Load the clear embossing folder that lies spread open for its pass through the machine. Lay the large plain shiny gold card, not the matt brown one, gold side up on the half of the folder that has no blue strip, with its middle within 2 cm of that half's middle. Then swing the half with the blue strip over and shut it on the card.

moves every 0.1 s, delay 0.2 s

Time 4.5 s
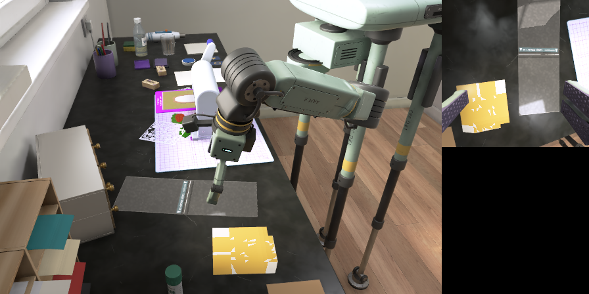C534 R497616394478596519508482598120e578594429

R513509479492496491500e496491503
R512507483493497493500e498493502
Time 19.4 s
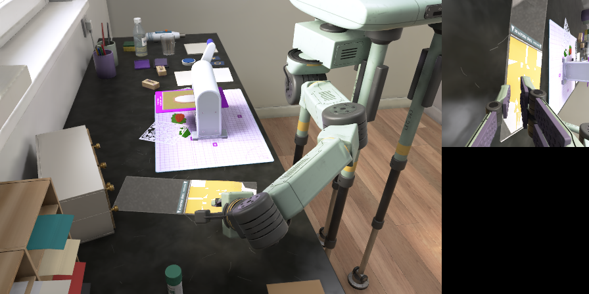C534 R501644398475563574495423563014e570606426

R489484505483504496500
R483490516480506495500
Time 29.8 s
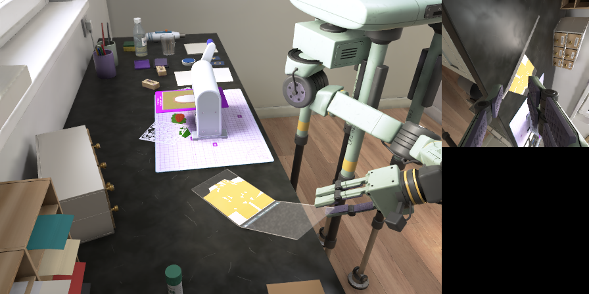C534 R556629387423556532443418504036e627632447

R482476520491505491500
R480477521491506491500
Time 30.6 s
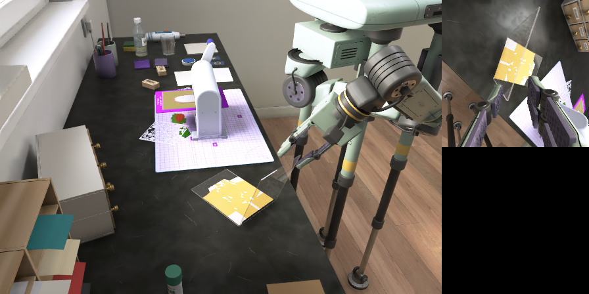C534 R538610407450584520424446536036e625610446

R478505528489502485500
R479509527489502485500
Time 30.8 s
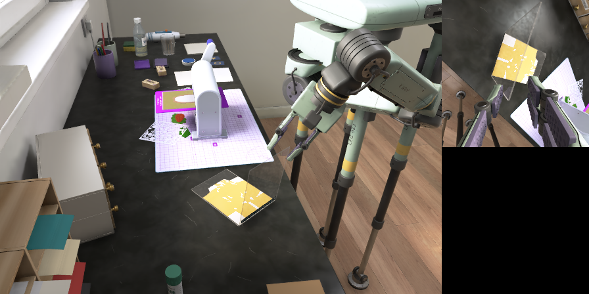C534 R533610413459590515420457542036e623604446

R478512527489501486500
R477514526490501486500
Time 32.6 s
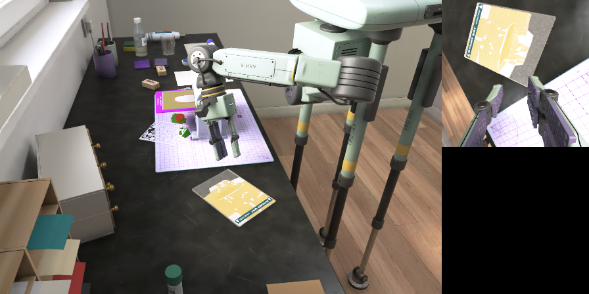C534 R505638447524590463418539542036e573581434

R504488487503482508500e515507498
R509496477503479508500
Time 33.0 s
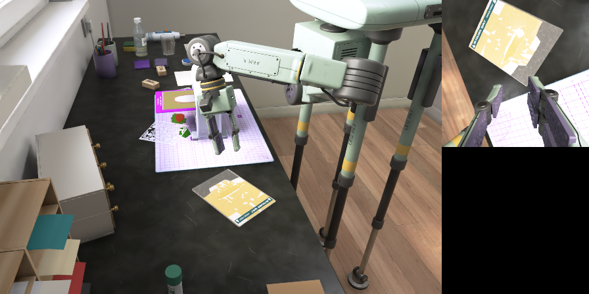C534 R505632445523593472408530524036e575583434

R513507467504476509500e530507503
R513507465504475510500e530506505
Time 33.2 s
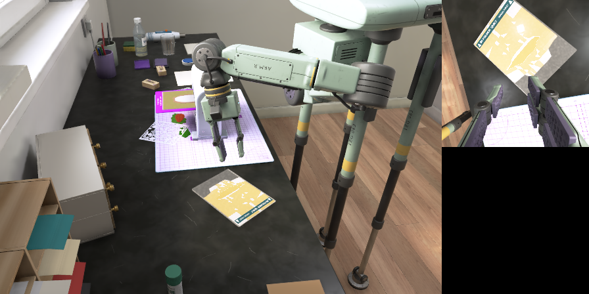C534 R507633440521595477404524511036e581585433

R513506466504475510500e526509504
R513506466504475509500e524512503
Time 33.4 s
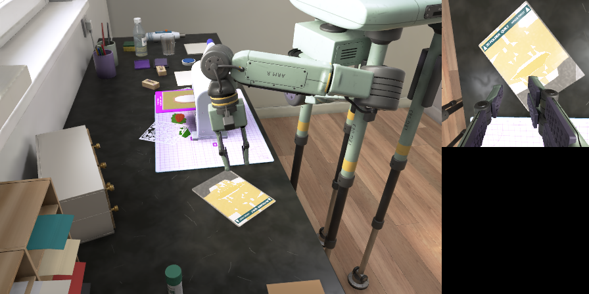C534 R510634431518597486402516490036e587586434

R513506467504477509500
R512507467503477509500
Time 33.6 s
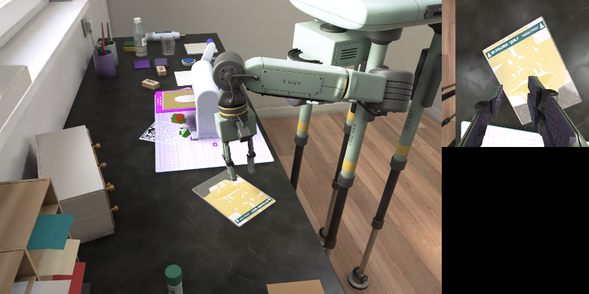C534 R513636424512599492405510472036e593588435

R510505473502480507500
R507503481502486505500
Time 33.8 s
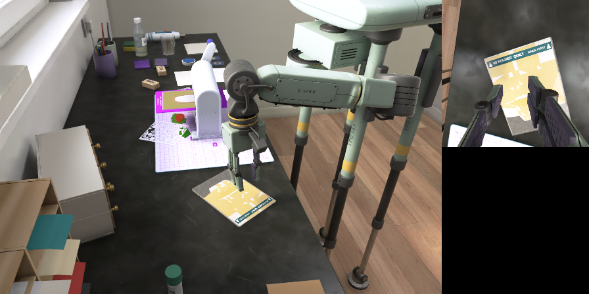C534 R516637416507600497410505456036e598591435

R504502489501493503500
hold
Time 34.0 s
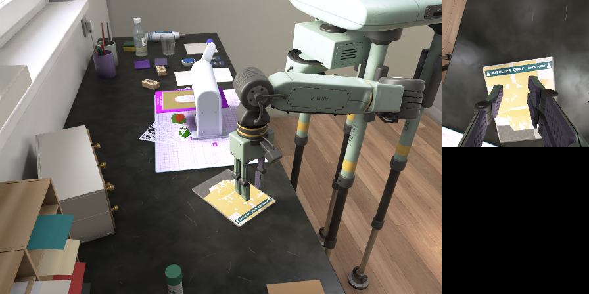C534 R518638411502600499418501443036e601593436

hold
R500500501500500500500
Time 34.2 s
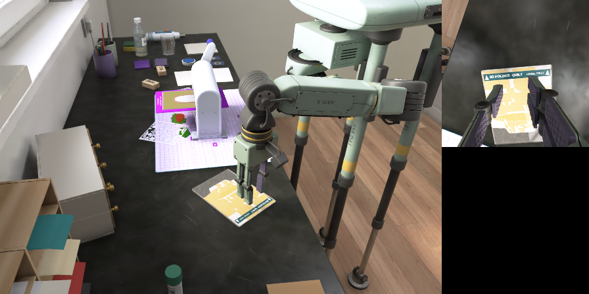C534 R519638409500600500420500440036e603594436

hold
R500501500500500500540
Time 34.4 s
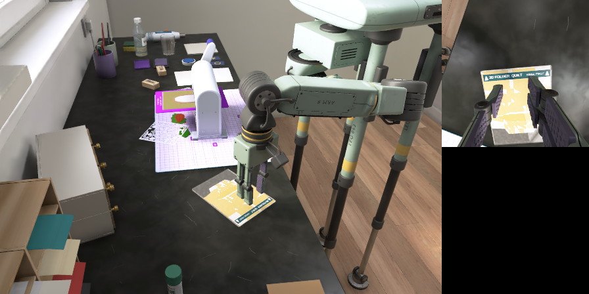C534 R519638409500600500420500440036e603594436

R499504500500500500540
R499510499500500500540
R499515499500500500540
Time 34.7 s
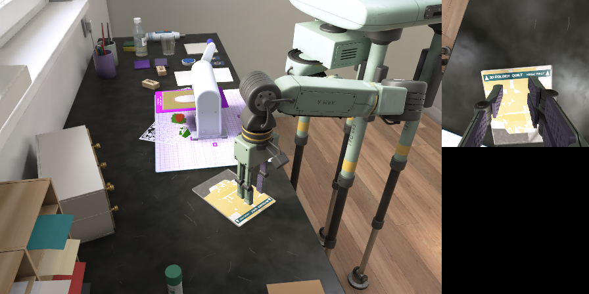C534 R519639409500600500420500440037e603595436

R500518499
R499517499
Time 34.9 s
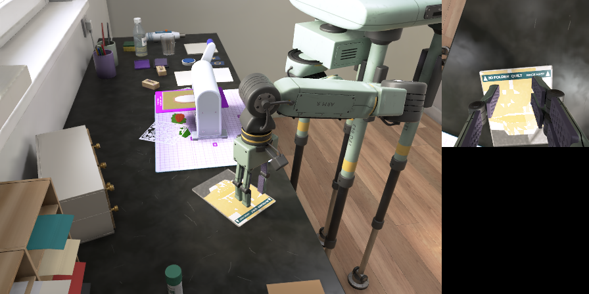C534 R518640409500600500420500440050e603595436

R500515499500501500500
R500511500499504500500
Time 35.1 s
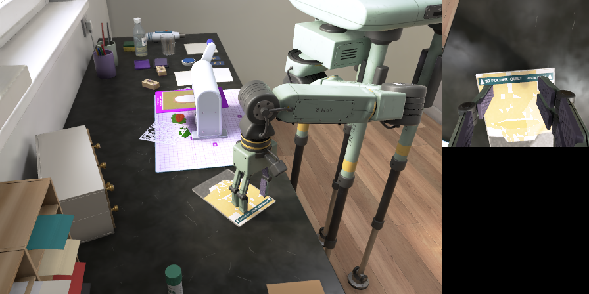C534 R518644409500600500420500440067e603597436

R500507500500508500500
R499504500500514500500
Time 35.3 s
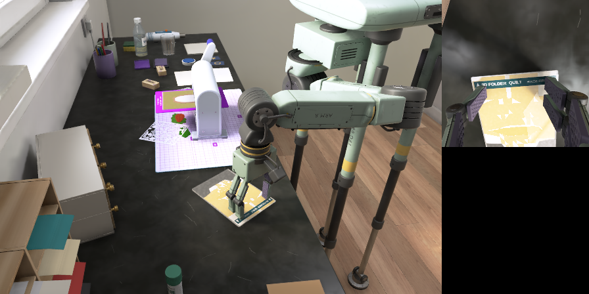C534 R518648409500600500420501441082e603599435

R499504499500520500500
R499504499500523500500
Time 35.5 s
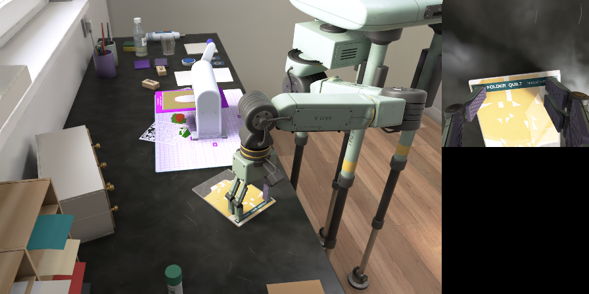C534 R518649409500600500417500445082e604600435

R498504500500523500500
R498503500500524500500
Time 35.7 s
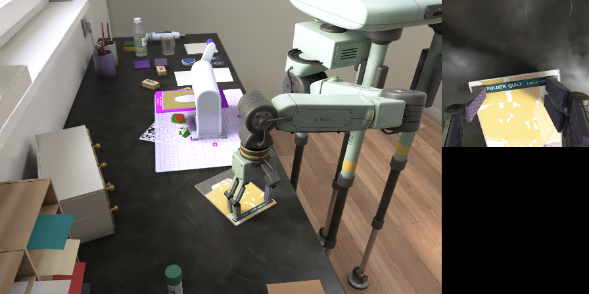C534 R518649408500600500410500457083e603601435

R497503500500524500500
R497504500500525500500
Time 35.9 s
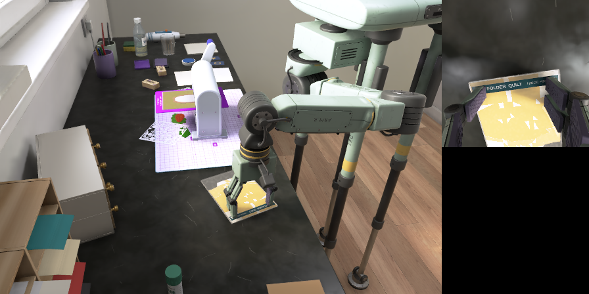C534 R518649408500600500404500473083e603602434

R496504501500524500500
R496504501500524500500
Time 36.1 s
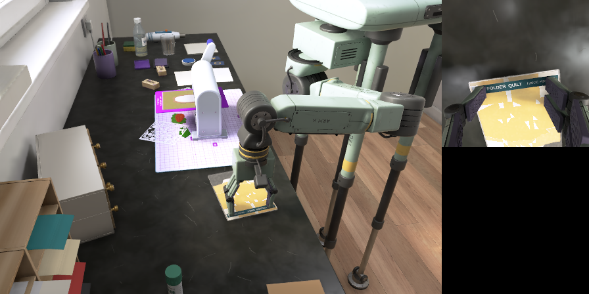C534 R517649408500600500401500486082e603603434

R495503501500524500500e497495500
R494503501500525500500e496492500
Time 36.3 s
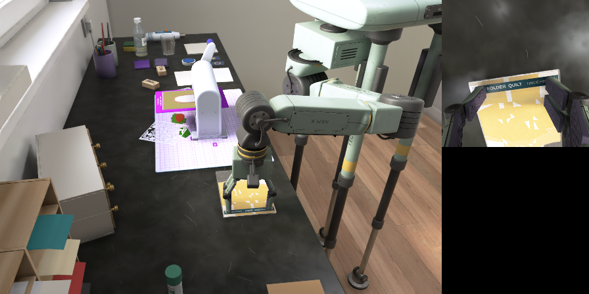C534 R516649409500600500400500508083e602604433

R494503501500524500500
R493504502500525500500
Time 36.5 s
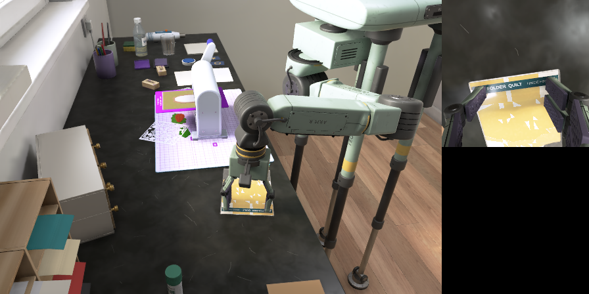C534 R516649409500600500402500521083e601603433

R492504502500524500500
R491504503500525500500
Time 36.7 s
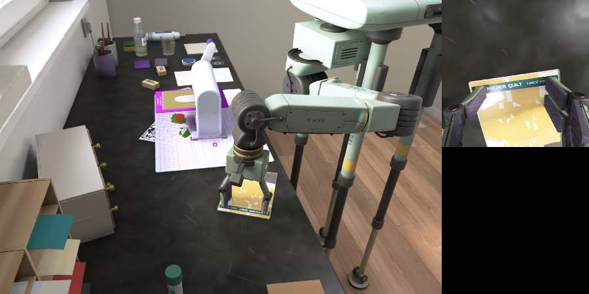C534 R514649409500600500409500542082e600602433

R490504503500524500500
R489504504500524500500
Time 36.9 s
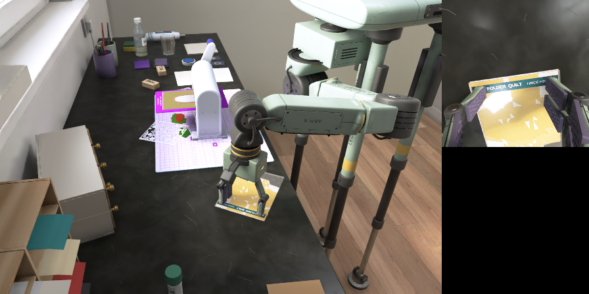C534 R513649410500600500418500557082e599603432

R488504504500525500500
R487504505500525500500
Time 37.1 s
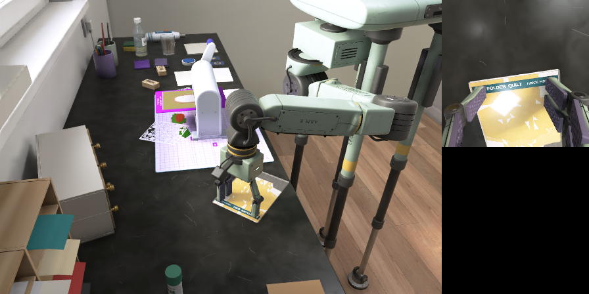C534 R511649410500600500429500571082e597604431

R486504506500524500500e490492499
R484504507500524500500e487489499
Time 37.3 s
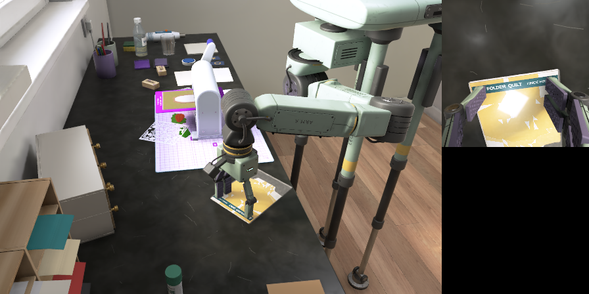C534 R508649411500600500443500582082e595604430

R482504507500524500500
R480504507500525500500
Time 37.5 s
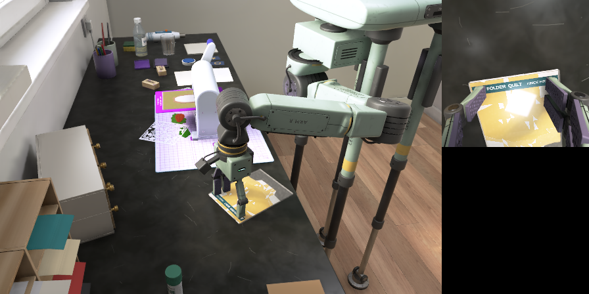C534 R506649412500600500454500589083e593603430

R478504508500524500500
R475504510500524500500
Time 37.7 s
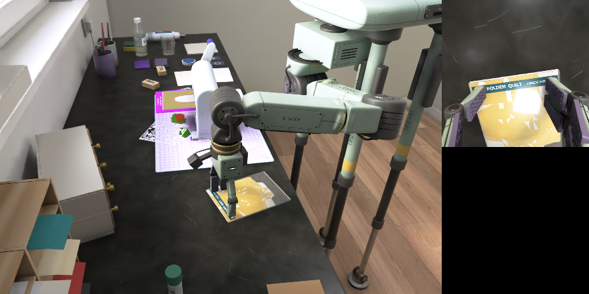C534 R502649414500600500475500597082e589602429

R474504510500523500500
R476504510500520500500
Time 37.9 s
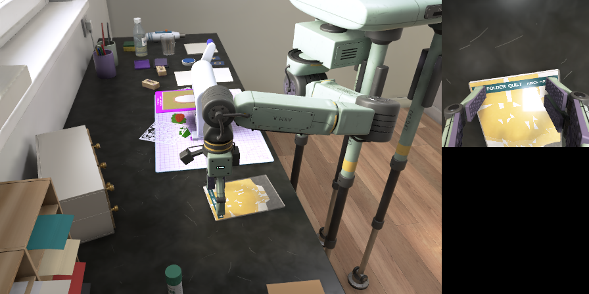C534 R497649415500600500492500600082e585602428

R481503508500515500500
R486501506500510500500
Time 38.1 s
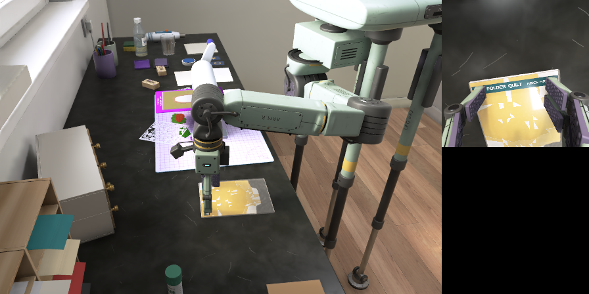C534 R492649417500600500510500600082e580603427

R492495503500505500500
R497485501
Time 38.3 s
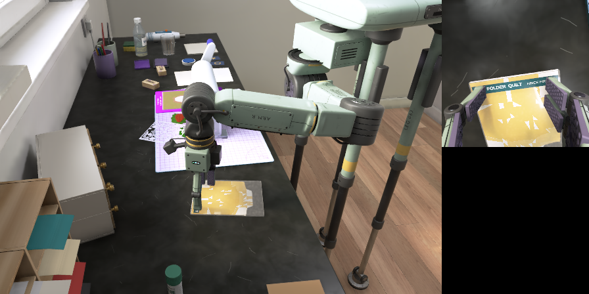C534 R488649419500600500521500598082e576603427

R499473501500501501500
R499465501
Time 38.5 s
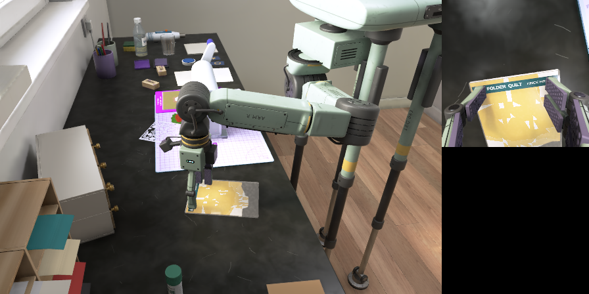C534 R486648420501600500525500597082e574603427

R500460500
R500459500
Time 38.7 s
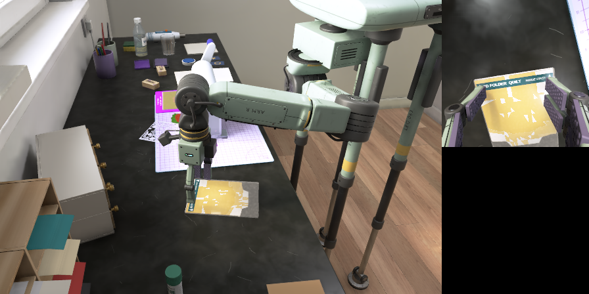C534 R485643420500600500526500597082e574600427

R500465500
R500475500
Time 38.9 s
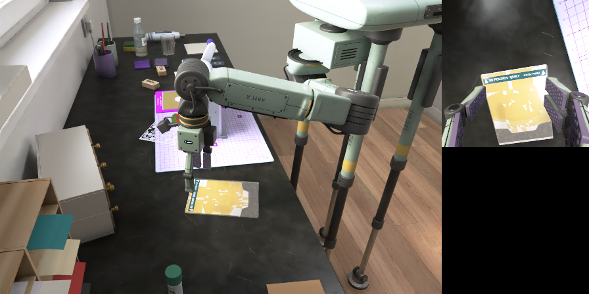C534 R485636420500600500526500597082e573596428

R500487500
R500495500
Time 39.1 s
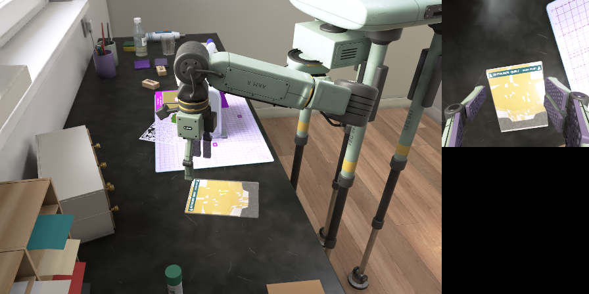C534 R485626420500600500526500597082e571592429

hold
hold
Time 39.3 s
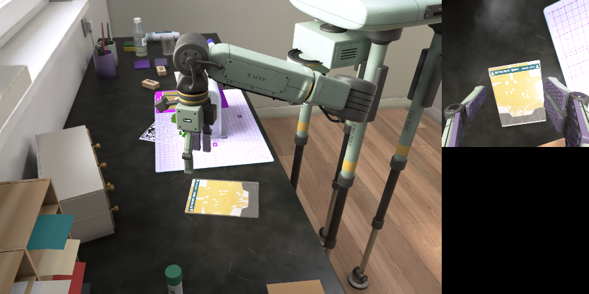C534 R485623420500600500526500597082e571590430

hold
hold
